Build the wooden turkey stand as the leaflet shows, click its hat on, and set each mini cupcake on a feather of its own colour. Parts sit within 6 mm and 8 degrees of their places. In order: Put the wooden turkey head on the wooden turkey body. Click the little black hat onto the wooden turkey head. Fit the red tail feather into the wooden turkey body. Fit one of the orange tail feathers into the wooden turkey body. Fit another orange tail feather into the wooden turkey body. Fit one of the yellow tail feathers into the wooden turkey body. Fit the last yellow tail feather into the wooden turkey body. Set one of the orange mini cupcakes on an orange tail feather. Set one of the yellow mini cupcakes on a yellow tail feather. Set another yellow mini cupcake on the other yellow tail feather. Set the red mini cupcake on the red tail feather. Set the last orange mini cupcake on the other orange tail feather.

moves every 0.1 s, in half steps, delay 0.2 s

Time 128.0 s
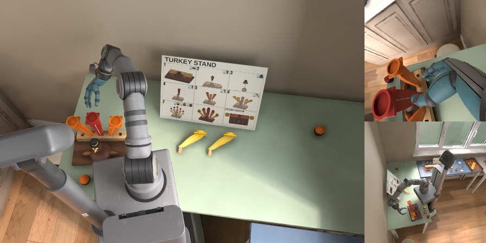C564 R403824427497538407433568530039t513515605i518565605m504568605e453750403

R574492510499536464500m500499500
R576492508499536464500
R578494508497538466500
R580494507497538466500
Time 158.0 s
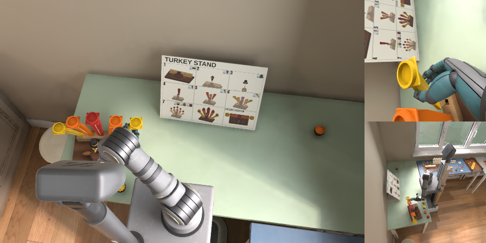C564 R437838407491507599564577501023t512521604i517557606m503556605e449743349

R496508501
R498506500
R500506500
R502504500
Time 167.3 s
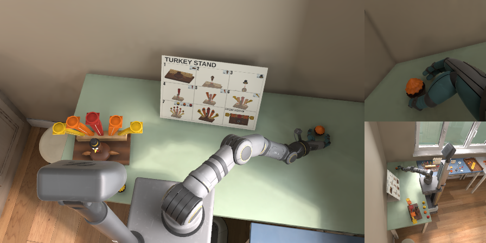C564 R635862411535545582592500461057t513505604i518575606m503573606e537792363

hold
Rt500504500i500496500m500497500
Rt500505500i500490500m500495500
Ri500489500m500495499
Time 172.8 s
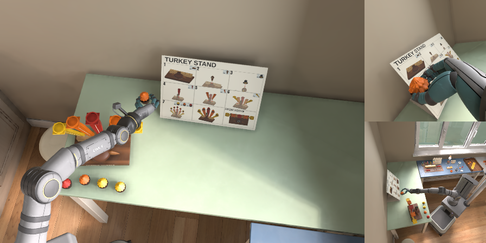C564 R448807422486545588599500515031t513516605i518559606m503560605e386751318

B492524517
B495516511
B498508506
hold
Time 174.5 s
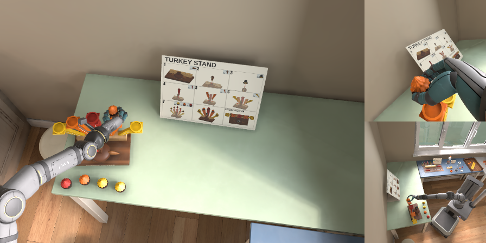C564 R426811404483548586598499520031t513516605i518559606m503560605e369745307

R490524485504504503500
hold
hold
hold
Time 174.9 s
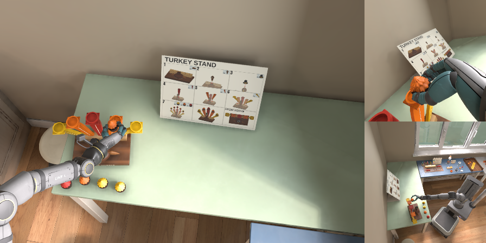C564 R425815398485545588599501517031t513516605i518559606m503560605e367745307

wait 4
R501500504502500500500
R501500520506500501500
R501500540515500504500
R501504550517502506500
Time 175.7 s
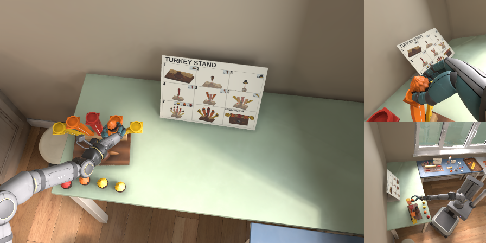C564 R425815399485544588599500517031t513516605i518559606m503560605e367745307

R503510550519502506500
R501512534
R500514518
R499512506
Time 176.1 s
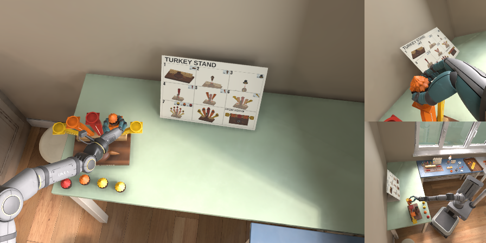C564 R425816406484536592599502516031t513516605i518559606m503560605e369752311

R500512500
R498512500
R496512501e491512505
R494510501
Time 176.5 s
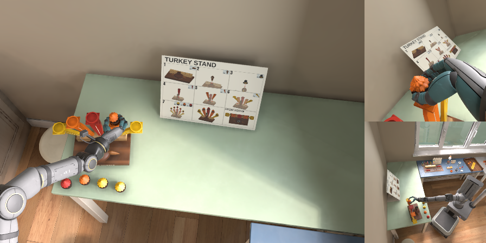C564 R425818407484535593599502516031t513516605i518559606m503560605e369754312

R494510501
hold
R498504500
Rt500499500i500502500m500502500
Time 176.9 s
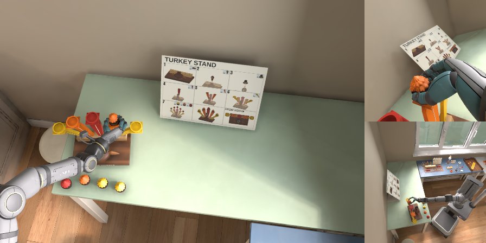C564 R425820407484535593599502516031t513516605i518559606m503560605e368755313

Rt500494500i500509500m500508500
Rt500490500i500513500m500512500
Rt500491500i500511499
hold
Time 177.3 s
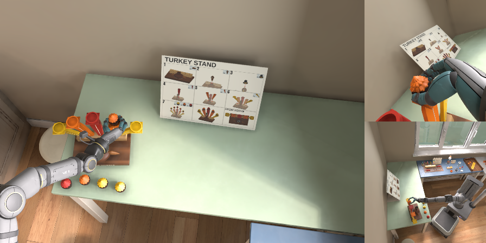C564 R424820407484535593599502516042t513512605i518566606m503567605e368756313

hold
Ri500501500
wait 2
R503490477
R508480455
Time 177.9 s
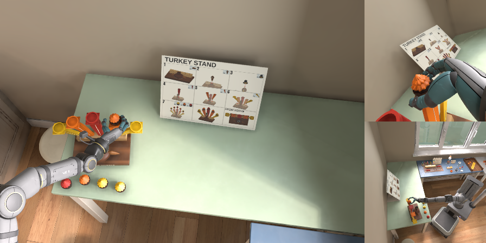C564 R424820407484535593599502516054t512506605i518573605m503572605e368756313

R514470421500498498500
R517474401496496497500t500498500i500502500m500502500
R520502392489490493500
R520536392483484490500
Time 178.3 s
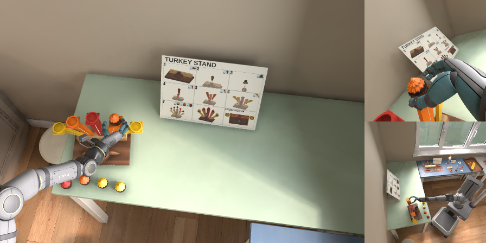C564 R426817399484535592599501516054t513506605i518573605m503572605e368748309

R518566397478480489500e526498497
R515580399478478489500e527514508
R513584399479480493500e528524514
R513586399481482494500
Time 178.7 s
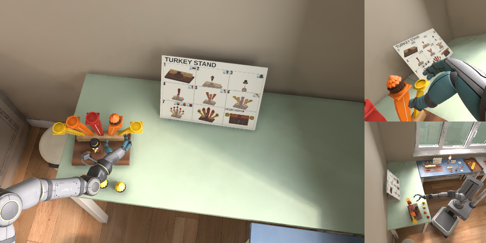C564 R429824380478545586597497526058t512504605i518575605m503574605e372745307

R514586397488484498500
R514584395492486501500
R514578391499490504500
R513570387503492506500
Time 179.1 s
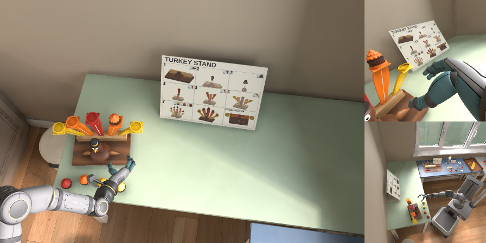C564 R431839363472553580594498535058t512504605i518575605m503574605e379751310

R512566381507494507500e560572512
R509562388511496507500
R498562426511498507500
R486558470509500505500
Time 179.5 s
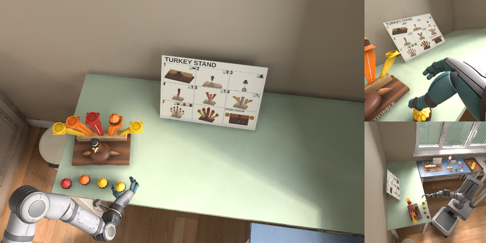C564 R433848347467550580592499538058t512504605i518575605m503574605e388762312

R484542500
R489524508502500502500
hold
hold
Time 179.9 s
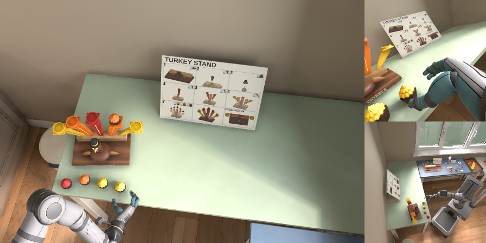C564 R431857341466545582592500539058t512504605i518575605m503574605e392770312

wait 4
R500498502
hold
hold
R491512525
R482524549t500502500i500497500m500498500
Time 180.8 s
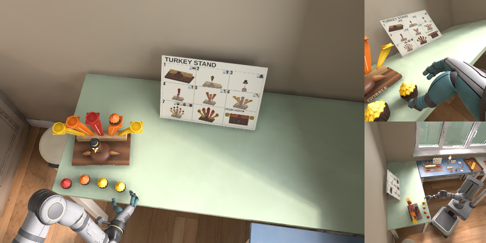C564 R431857341465545582592500539058t512504605i518575605m503574605e393770312

R476532564t500501500i500499500m500499500
R476530562i500499500
R482522543i500499500
Rt500501500
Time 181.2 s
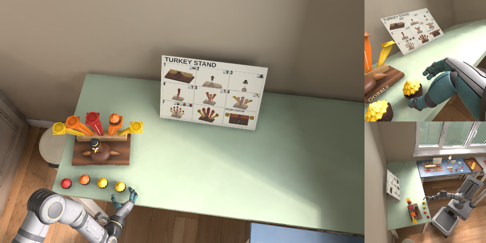C564 R429861348465545582592500539056t513505605i518573605m503573605e391772313

Rm500499500
Ri500499500
Ri500499500
Rt500504500i500495500m500495500
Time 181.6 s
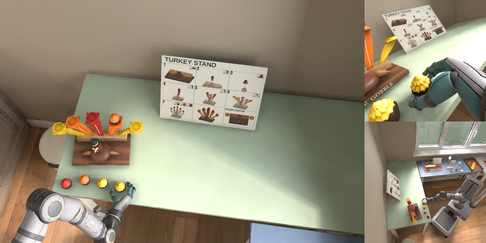C564 R427863352465545582592500539054t513505605i518572605m503572605e390773314

Rt500510500i500495500
Ri500495500m500495500
Rt500504500i500495500m500495500
Rt500503500i500496500m500495500
Rt500500499i500499500m500499500
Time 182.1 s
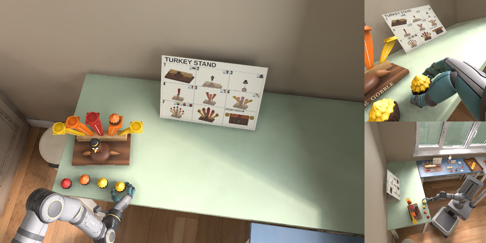C564 R427863352465545582592500539041t513513605i518567605m503568605e390773314

Rt500501500
Rt500501500i500499500m501500500
Rm500499500
hold
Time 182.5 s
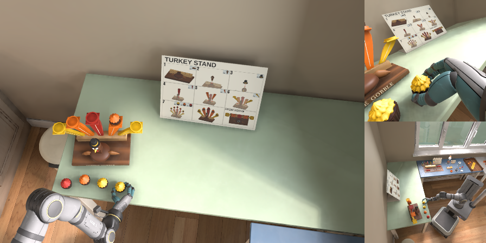C564 R427863352465545582592500539039t513514604i518565605m503566605e390773314

hold
R500472502t500501500
R503446510500502498500
R512424531500506498500e475434493
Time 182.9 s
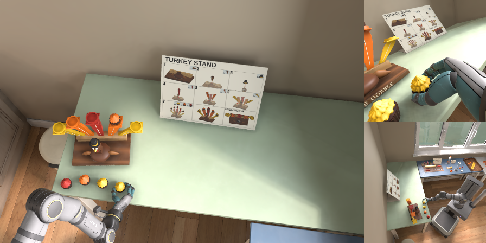C564 R427863352465545582592500539038t513514605i518564605m503565605e390773314

R522422556501510496500i500499500m500499500e471432492
R533430580501514496500t500502500e471450494
R541438595503516496500
R546440603504516497500
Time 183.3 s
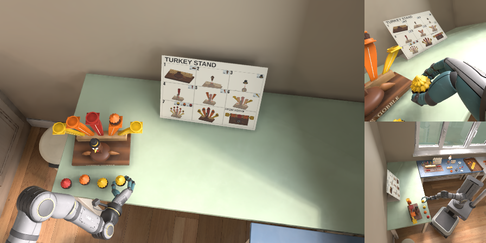C564 R430851359470546584594499534037t513514605i518564605m503564605e386762313

R546438605504516499500i500499500m500499500
R544432601502516502500
R541426597502516502500
R539420594499516504500i500499500
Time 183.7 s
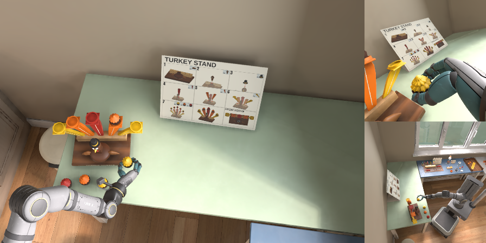C564 R439840378478544587597498525036t513515605i518563605m503564605e384758312

R536422590497516504500
R526446585m500499500
R513476579498508502500
R502498556
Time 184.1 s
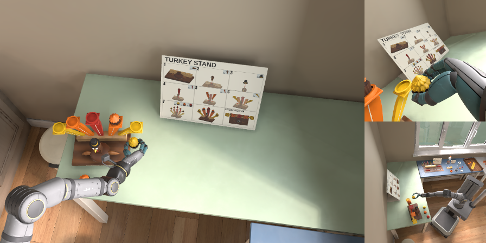C564 R444829391484545588598500518036t513515605i518563605m503564605e383755310

hold
hold
hold
hold
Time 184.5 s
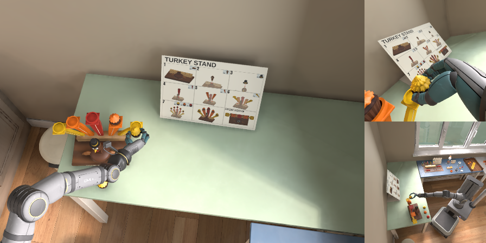C564 R445829398485545588599501516036t513515605i518563605m503564605e383758312

R497498523
R493496541502500500500
R491502556
R491506554504500499500
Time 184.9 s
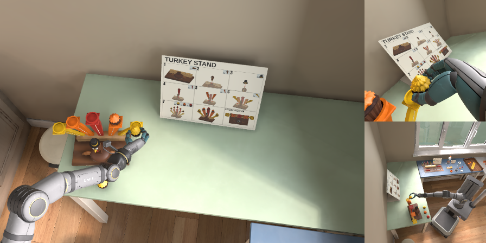C564 R444829402485544588599500516036t513515605i518563605m503564605e383759312

R493512537
R494512519
R497512506
R498512502
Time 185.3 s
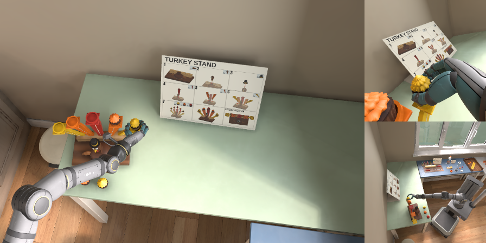C564 R443830408485543589599500516036t513515605i518563605m503564605e383765314

R498512500
R498512500e491514505
R498510498e495510505
R496510501e494508503
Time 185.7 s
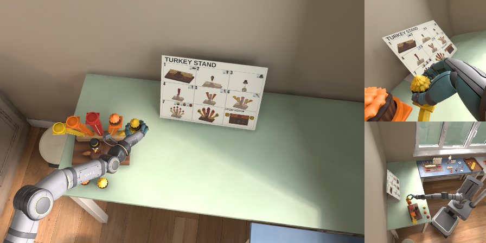C564 R443833408485543589599500516036t513515605i518563605m503564605e383767315

Re498506502
R498504500
Rt500499500i500502500m500502500
Rt500494500i500506500m500506500
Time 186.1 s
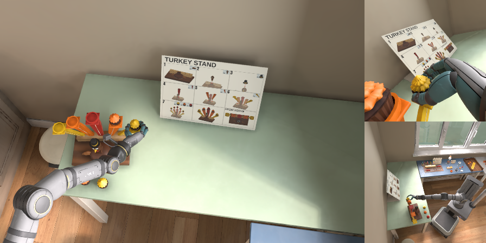C564 R443834408485543589599500516036t513515605i518563605m503564605e382768315

Rt500491500i500509500m500508500
Ri500508500m500507500
hold
hold
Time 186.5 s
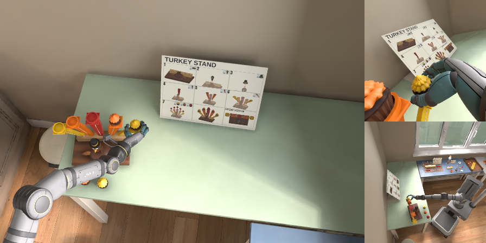C564 R443834408485543589599500516051t512507605i518571605m503571605e382768315

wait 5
R500500498
hold
hold
hold
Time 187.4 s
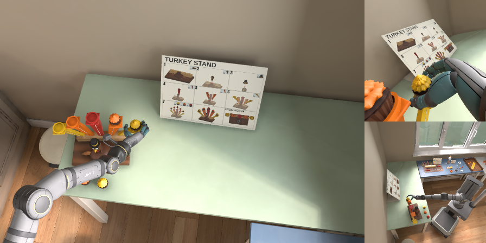C564 R443834408485543589599500516054t512506605i518572605m503572605e382768315

R503488479
R506476455
R504462425502502502500
R497462406506506503500t500498500i500502500m500502500
R474484409513514506500
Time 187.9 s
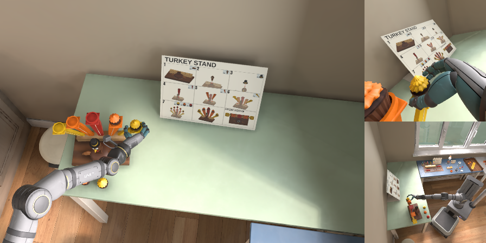C564 R444831402485543589599500516054t512506605i518572605m503572605e382762314

R451512418519524509500
R434536426522532511500
R427546425520538511500e431506511
R428552417513540510500e429510510
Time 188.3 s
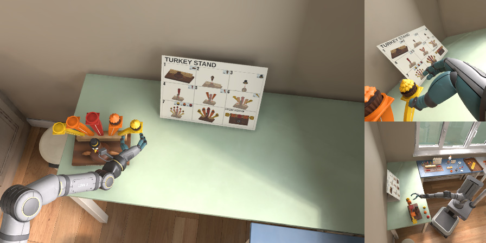C564 R439830389491536593600503508057t512505605i518574605m503574605e376755312

R429554411505542509500
R429556409497542506500
R429554411489544506500
R428552413482542504500
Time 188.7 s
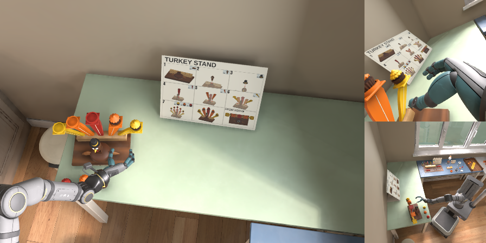C564 R428838376510529595599509487057t512505605i518574605m503574605e365756313

R426546417478540505500
R422538418476538505500
R416532418474536503500
R410526417470534504500
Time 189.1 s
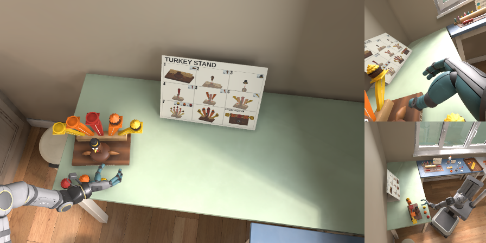C564 R418846362530538587593509464057t512504605i518574605m503574605e356755311

R411524421468534504500
R433532449472528504500
R463542479476522503500
R486538500
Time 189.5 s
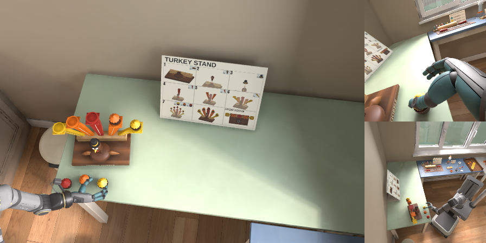C564 R405850348545551573584504446057t512504605i518574605m503574605e351753309

R497524504492508503500
hold
hold
R500500502
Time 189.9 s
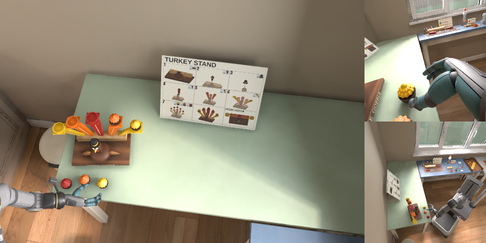C564 R402856347550557565579500439057t512504605i518574605m503574605e351756311

hold
R505504509
R515512522
R525522535
R530530542
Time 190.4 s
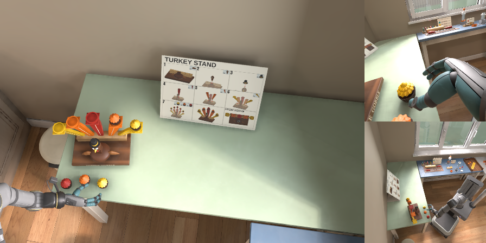C564 R402856347550557565579500439057t512504605i518574605m503574605e352757311

R530532542i500499500
R527528535m500499500
R520520526t500501500i500498500m500498500
R512512515i500499500m500499500
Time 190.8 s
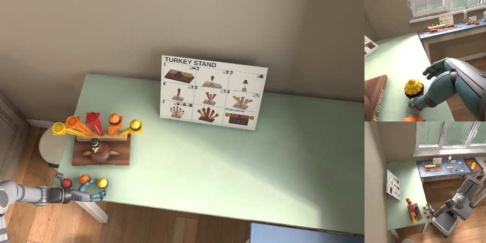C564 R406861354550557565579500439057t512504605i518574605m503574605e355763314

hold
Ri500499500m500499500
Rt500506500i500495500m500495500
Rt500510500
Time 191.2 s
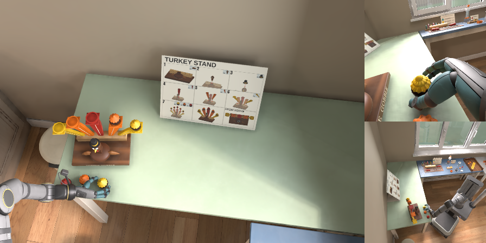C564 R408863356550557565579500439055t512505605i518573605m503573605e355765315

Ri500495500m500495500
Rt500503500i500495500m500495500
Rt500503500i500495500m500495500
Rt500500499i500499500m500499500
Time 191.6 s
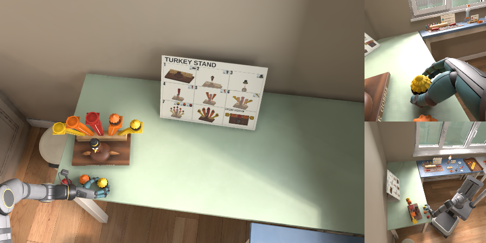C564 R408863356550557565579500439042t513513605i518568605m503568606e355765315

Rt500501500i500499500m500500499
Rt500501500m500499500
hold
hold
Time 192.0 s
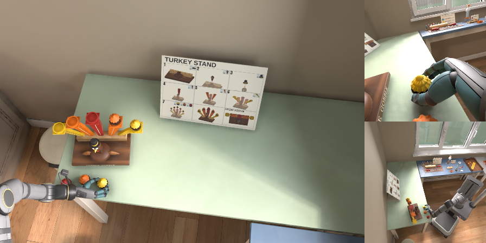C564 R408863356550557565579500439039t513514604i518565605m503566605e355765315

Rt500502500i500499500
hold
hold
Ri500499500m500498500
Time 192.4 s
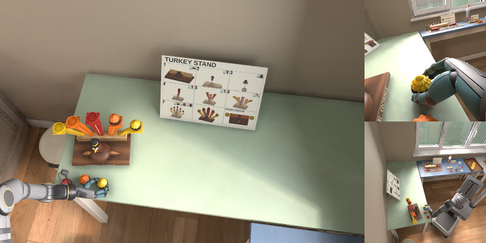C564 R408863356550557565579500439037t513515605i518564605m503565606e355765315

hold
Rt500502500i500499500
Ri500499500
R500490502
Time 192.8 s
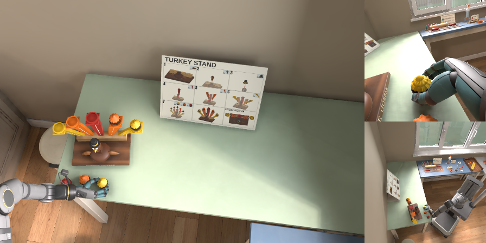C564 R408863356550557565579500439035t513516605i518563605m503563606e355765315

R497466504i500499500
R487440512500498498500
R466422531502496498500i500499500
R442422550504494497500m500499500
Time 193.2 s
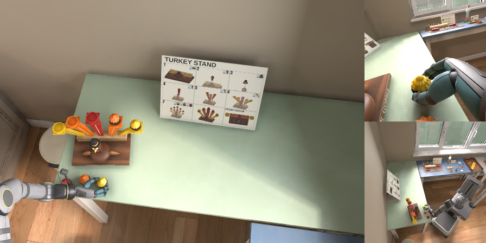C564 R408859357550557565579500439035t513516605i517563605m503563606e355762314

R422432569504492497500
R411444576504490497500i500499500
R406448581502486498500
R404448580500484498500
